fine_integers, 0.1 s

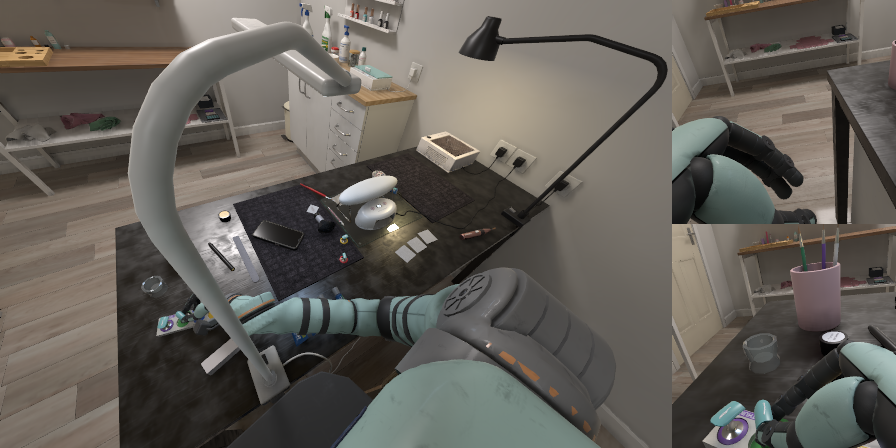R 462 42 35, 21 78 -59, 97 -26 0, 0, tips 13 32 105, 14 47 106, 5 37 58. L 418 312 116, 9 -56 -82, -99 -17 0, 17, tips 13 -24 104, 20 -54 105, 6 -54 106. Base. Head -40 41. Camera 143 -53 578, 46 -49 -74, -64 -76 11
46205,4191,3462,-19028,-14603,-9654,0,1293,3184,10496,1367,4731,10595,527,3676,5821,41842,31208,11633,20473,-17210,6405,1716,1261,-2438,10406,1962,-5399,10502,589,-5429,10570,0,0,0,-7063,7110

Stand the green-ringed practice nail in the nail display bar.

46447,5068,3057,-19239,-14762,-9425,0,1362,3651,10373,1425,4329,10480,524,3673,5808,41825,31193,11652,20473,-17217,6409,1738,1256,-2423,10408,1960,-5395,10504,588,-5498,10507,-2,-1,-3,-7034,7108
